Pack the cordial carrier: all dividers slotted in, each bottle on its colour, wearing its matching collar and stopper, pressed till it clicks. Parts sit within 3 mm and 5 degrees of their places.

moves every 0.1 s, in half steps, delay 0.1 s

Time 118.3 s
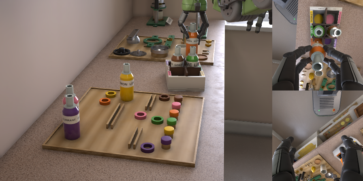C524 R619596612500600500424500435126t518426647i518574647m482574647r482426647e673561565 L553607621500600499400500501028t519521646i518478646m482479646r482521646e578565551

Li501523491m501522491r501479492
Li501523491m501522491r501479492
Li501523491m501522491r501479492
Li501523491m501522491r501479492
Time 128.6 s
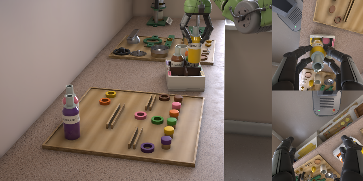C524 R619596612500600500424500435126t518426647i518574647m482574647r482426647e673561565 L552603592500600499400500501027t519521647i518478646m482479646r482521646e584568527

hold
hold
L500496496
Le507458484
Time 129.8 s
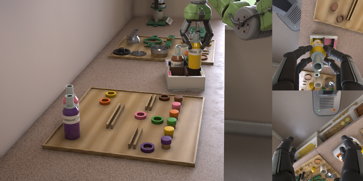C524 R619596612500600500424500435126t518426647i518574647m482574647r482426647e673561565 L552608592500600500400500501027t519522647i518478646m482479646r482521646e584572527

L500532500498500502500e502512498
L500556500t499484494i501523491m501522491r501479491e504522492
L500570498
L502564498
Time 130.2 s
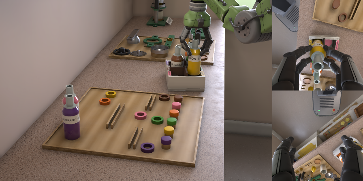C524 R619596612500600500424500435126t518426647i518574647m482574647r482426647e673561565 L552617592499600498400499501027t519522647i518478646m482479646r482521646e584574527

L502542498i501523491m501522491r501479492
L502524498i501523491m501522491r501479492
L502514498i501523491m501522491r501479492
L500506498i501523491m501522491r501479492
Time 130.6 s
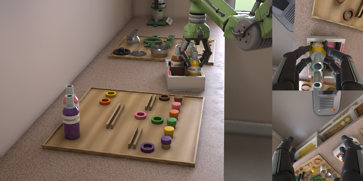C524 R619596612500600500424500435126t518426647i518574647m482574647r482426647e673561565 L552625592499600499400499501027t519522647i518478646m482479646r482521646e585579525

Li501523491m501522491r501479492
Li501523492m501522492r501479492
Li501523492m501522492r501479492
L502502498t499487496i501517494m501517494r501484494
Lt500496499i500506499m500506499r500494499
L502504498t500501500i500499500m500499500r500501500
Lt500501500i500499500m500499500r500501500
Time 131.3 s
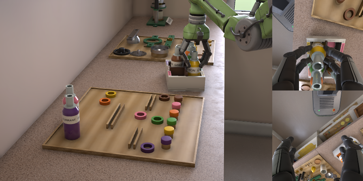C524 R619596612500600500424500435126t518426647i518574647m482574647r482426647e673561565 L552626592499600499400499501029t519523647i518478647m482479646r482522646e585579525

L502498496t500501500i500498500m500498500r500501500
L502480498t500502500i500498500m500498500r500501500
L500456498t500505500i500495500m500494500r500505500
L500426498t499507500i500494500m500492500r500508500
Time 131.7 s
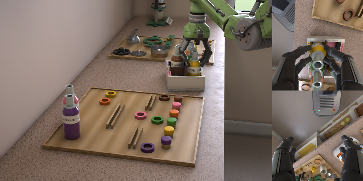C524 R619596612500600500424500435126t518426647i518574647m482574647r482426647e673561565 L552625592499600499400499501033t519525647i518475647m482476646r482524646e585579525

L498410494t499504500m500494500r500505500
L483420479
L462442462
L440462440
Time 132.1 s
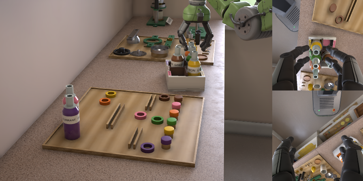C524 R619596612500600500424500435126t518426647i518574647m482574647r482426647e673561565 L550608590499600499400499501045t518530647i518470647m482469647r482530646e584572526

L424474427
L415482419
L413488417500498500500
L413492417
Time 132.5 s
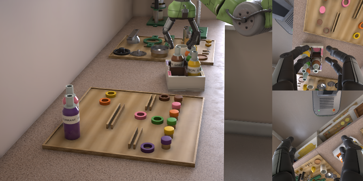C524 R619596612500600500424500435126t518426647i518574647m482574647r482426647e673561565 L534603575500600499400500501045t518530647i518469647m482469647r482530646e582567521

L415494419498498502500
L413494419498498502500
L413494419500498502500
L413496419500498502500
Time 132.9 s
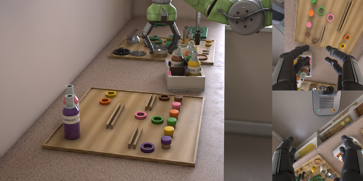C524 R619596612500600500424500435126t518426647i518574647m482574647r482426647e673561565 L516602558500600499400500499045t518530647i518469647m482469647r482530646e577564517

L413496417500498502500
L413496417
L413496419500498502500
L413498419
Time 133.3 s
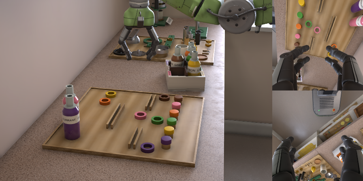C524 R619596612500600500424500435126t518426647i518574647m482574647r482426647e673561565 L499601541500600500400500498045t518530647i518469647m482469647r482530646e568562514

L413500419498498502500
L415500419498498502500
L415500419500498502500
L415502419500498502500
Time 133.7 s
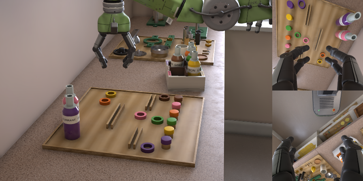C524 R618596612500600500424500435126t518426647i518574647m482574647r482426647e673561565 L483601526500600500400500497045t518530647i518469647m482469647r482530646e555559511

L413502419500498502500
L415504419500498502500
L417506421
L428512433
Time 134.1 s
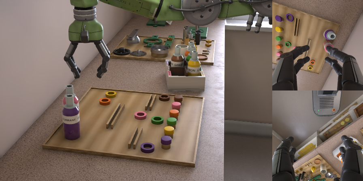C524 R618596612500600500424500435126t518426647i518574647m482574647r482426647e673561565 L463603507501600500400501495045t518530647i518469647m482469647r482530646e540554505

L443520448
L468530470
L489536489
L500526500
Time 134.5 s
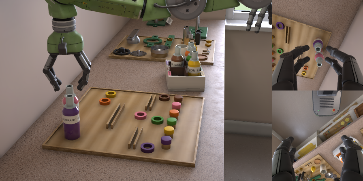C524 R618596612500600500424500435126t518426647i518574647m482574647r482426647e673561565 L453608497501600500400501495045t518530647i518469647m482469647r482530646e530549500

hold
hold
hold
hold
hold
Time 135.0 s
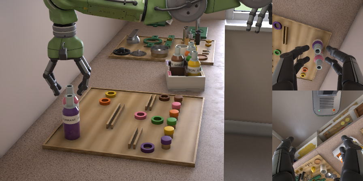C524 R618596612500600500424500435126t518426647i518574647m482574647r482426647e673561565 L453610497500600500400500495045t518530647i518469647m482469647r482530646e530551500

hold
L506496500
hold
hold
L502498500
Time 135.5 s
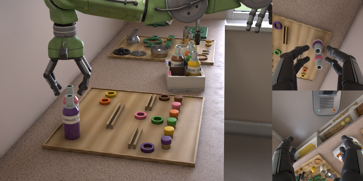C524 R618596612500600500424500435126t518426647i518574647m482574647r482426647e673561565 L453610497500600500400500495045t518530647i518469647m482469647r482530646e530551500

hold
L502508500
L504526500
L504548500
L502566500
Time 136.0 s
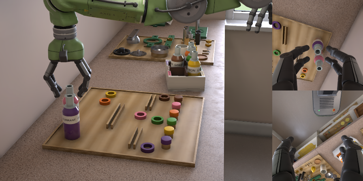C524 R618596612500600500424500435126t518426647i518574647m482574647r482426647e673561565 L453613497500600500400500495045t518530647i518469647m482469647r482530646e530552500

L502566500
L504550500
L502526500
hold
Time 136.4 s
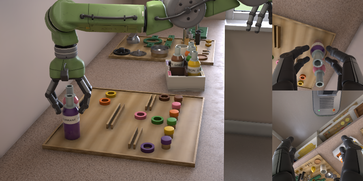C524 R618596612500600500424500435126t518426647i518574647m482574647r482426647e673561565 L453625497501600500400501495045t518530647i518469647m482469647r482530646e530555500

hold
hold
hold
Lt500496500i500503500m500503500r500498500
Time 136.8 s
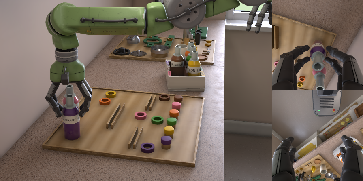C524 R618596612500600500424500435126t518426647i518574647m482574647r482426647e673561565 L453627497500600500400500495045t518530647i518469647m482469647r482530646e530555500

Lt500494500i500505500m500505500r500496500
L504498498t500494500i500505500m500505500r500495500
Lt500494500i500505500m500505500r500496500
Lt500494500i500505500m500505500r500496500
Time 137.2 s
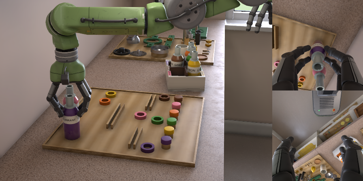C524 R618596612500600500424500435126t518426647i518574647m482574647r482426647e673561565 L453627497500600500400500495035t518525647i518474647m482474647r482526646e530555500

Lt500499499i500505500m500505500r500496500
Li500506500m500499500r500496500
Lt500495499i500504499m500504499
Lt500487497i500511496m500513496r500488497
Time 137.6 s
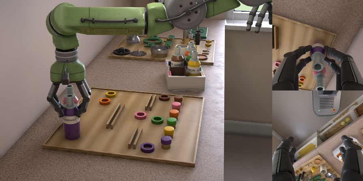C524 R618596612500600500424500435126t518426647i518574647m482574647r482426647e673561565 L453627497500600500400500495030t519524647i518478647m482476647r482524647e530555500

Lt500482494i500520492m500521492r500480492
L504496500t500482493i500524490m500524491r500477491
L506478502
L514456507r500480492
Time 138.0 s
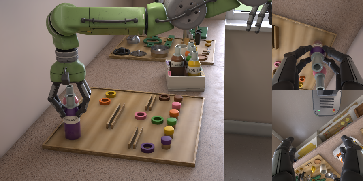C524 R618596612500600500424500435126t518426647i518574647m482574647r482426647e673561565 L453627497500600500400500495026t519520646i518478646m482478646r482522646e530556500

L535438522
L558430538
L569436552
L568446562
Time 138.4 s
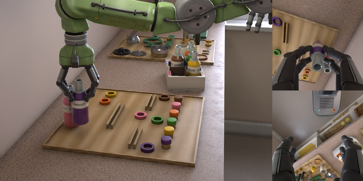C524 R618596612500600500424500435126t518426647i518574647m482574647r482426647e673561565 L460615503499600500400499495026t519520646i518478646m482478646r482522646e537559502

L567462578
L565468590500502498500
L564474598
L562476600
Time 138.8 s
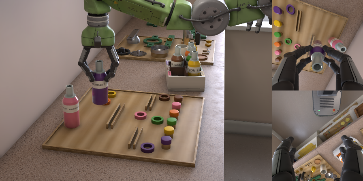C524 R618596612500600500424500435126t518426647i518574647m482574647r482426647e673561565 L472608517499600500400499495026t519520646i518478646m482478646r482522646e548562508

L562480602500502498500
L562480604
L560482606
L558484606502502498500
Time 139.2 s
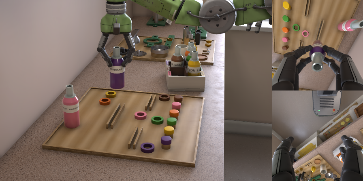C524 R618596612500600500424500435126t518426647i518574647m482574647r482426647e673561565 L485604540500600499400500497026t519520646i518478646m482478646r482522646e555563515

L556486606
L556486604
L556486604500502500500e516488541
L556486602e516484541
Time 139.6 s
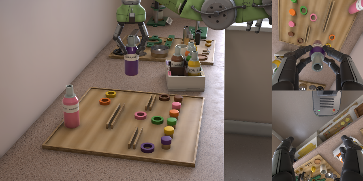C524 R618596612500600500424500435126t518426647i518574647m482574647r482426647e673561565 L496602562500600500400500498026t519520646i518478646m482478646r482522646e559562523

L558486604502502500500e511488545
L560486604e509492549
L560488602502502500500e509490551
L560486602
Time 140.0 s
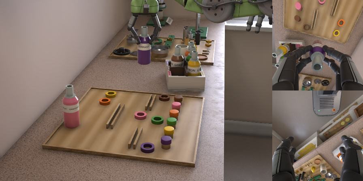C524 R619596612500600500424500435126t518426647i518574647m482574647r482426647e673561565 L507600583500600500400500499026t519520646i518478646m482478646r482522646e561560532

L560488600
L562488598502502500500
L566488594
L571488588
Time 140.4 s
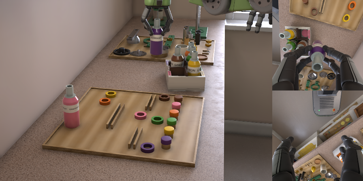C524 R618596612500600500424500435126t518426647i518574647m482574647r482426647e673561565 L519598604499600500400499500026t519520646i518478646m482478646r482522646e564557544

L578492573
L579498555502502500500
L564520536
L543542521t499484494i501523491m501523492r501479492
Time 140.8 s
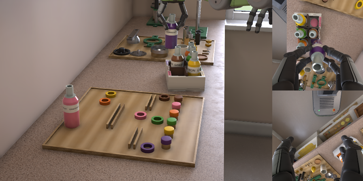C524 R619596612500600500424500435126t518426647i518574647m482574647r482426647e673561565 L534598619499600500400499501026t519520646i518478646m482478646r482522646e569556553

L522552507500500498500
L508544502
L500524498i501523490m501523491r501479492
hold
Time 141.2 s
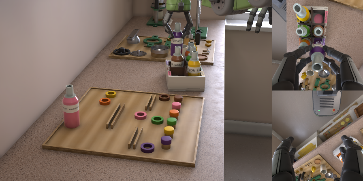C524 R619596612500600500424500435126t518426647i518574647m482574647r482426647e673561565 L538608622500600499400500501026t519520646i518478646m482478646r482522646e571560554

L500498496
Li501523491m501523491r501479492
L500500496
L498512496
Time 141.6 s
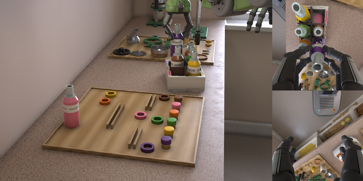C524 R619596612500600500424500435126t518426647i518574647m482574647r482426647e673561565 L538608621500600500400500501026t519520646i518479646m482478646r482522646e571561553

L498530496
L498550496i501523491m501523491r501479492
L498562496500500498500i501523491m501523491r501479492
L498558496500500496500i501523491m501523491r501479492
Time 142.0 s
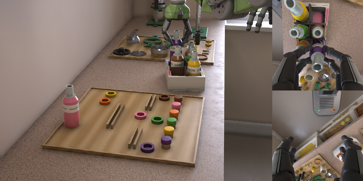C524 R619596612500600500424500435126t518426647i518574647m482574647r482426647e673561565 L538616621500600499400500501026t519520646i518479646m482478646r482522646e571564553

L496542498500500494500i501523491m501523491r501479492
L496526498500500494500i501523491m501523491r501479492
L496514498i501523491m501523491r501479492
L496506498502500498500i501523491m501523491r501479492
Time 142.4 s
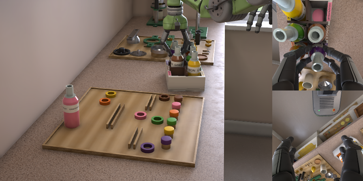C524 R619596612500600500424500435126t518426647i518574647m482574647r482426647e673561565 L537625621504600499400504501026t519520646i518479646m482478646r482522646e570565553

L498502498i501523491m501523491r501479492
L500500498i501523491m501523491r501479492
Li501523491m501523491r501479492
Li502523491m502523491r502479492
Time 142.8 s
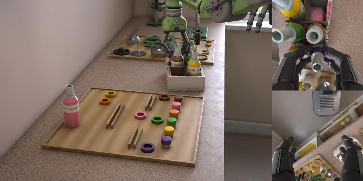C524 R619596612500600500424500435126t518426647i518574647m482574647r482426647e673561565 L537626621505600500400505501026t519520646i518479646m482478646r482522646e569566553

Li502523491m502523491r502479492
Lt499488496i501518494m501518494r501484494
L500502498t500496499i500506499m500506499r500494499
Lt500501500i500499500m500499500r500501500
Lt500501500m500499500r500501500
L500498498t500502500i500499500m500499500r500502500
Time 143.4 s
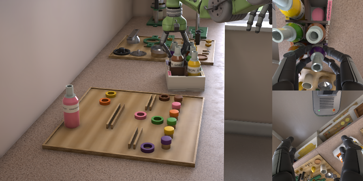C524 R619596612500600500424500435126t518426647i518574647m482574647r482426647e673561565 L537626621505600500400505501028t519521647i518477647m482476647r482522646e569565553

L500480498t500502500i500499500m500499500r500502500
L500456498t500507500i500495500m500495500r500506500
L500426498i500494500m500494500r500506500
L498410492i500496500m500497500r500503501
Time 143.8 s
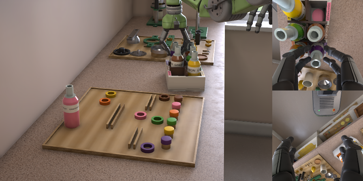C524 R619596612500600500424500435126t518426647i518574647m482574647r482426647e673561565 L536622621505600500400505501035t519525647i518474647m482474647r482526646e569565553

L485416477t499501500i500499500
L467438456m500501500
L446462433
L431478416
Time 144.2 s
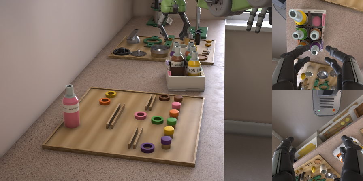C524 R619596612500600500424500435126t518426647i518574647m482574647r482426647e673561565 L533606617504600500400504501042t518529647i518471647m482470647r482529647e568561551

L424488407498498500500
L424490405
L426492405498498502500
L426494407
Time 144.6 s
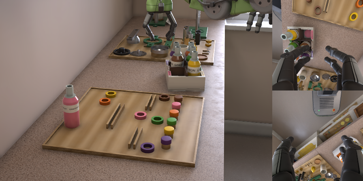C524 R618596612500600500424500435126t518426647i518574647m482574647r482426647e673561565 L519603599505600500400505500042t518529647i518471647m482471647r482529647e563561542

L425496409500498502500
L425496409500498502500
L424496407498498502500
L424496407498498504500
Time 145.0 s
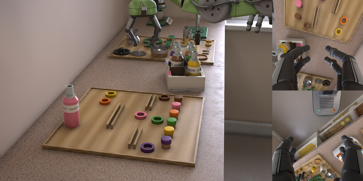C524 R619596612500600500424500435126t518426647i518574647m482574647r482426647e673561565 L503602580504600501400504499042t518529647i518471647m482471647r482529647e558560533

L426496407
L428498407500498502500
L426498407500498502500
L426498407500498504500
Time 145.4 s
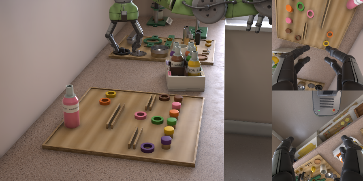C524 R618596612500600500424500435126t518426647i518574647m482574647r482426647e673561565 L488602561503600500400503498042t518529647i518471647m482471647r482529647e552559526

L427498409500498504500
L428500407
L428500407498498502500
L428500407498496504500
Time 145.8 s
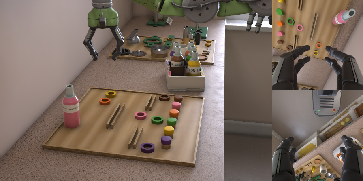C524 R618596612500600500424500435126t518426647i518574647m482574647r482426647e673561565 L474602544502600501400502497042t518529647i518471647m482471647r482529647e543556519

L428502407
L429504410
L441510422
L454520441
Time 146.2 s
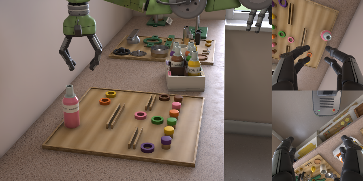C524 R618596612500600500424500435126t518426647i518574647m482574647r482426647e673561565 L457603523501600500400501495042t518529647i518471647m482471647r482529647e532551512

L474532466
L491536487
L502524498
hold
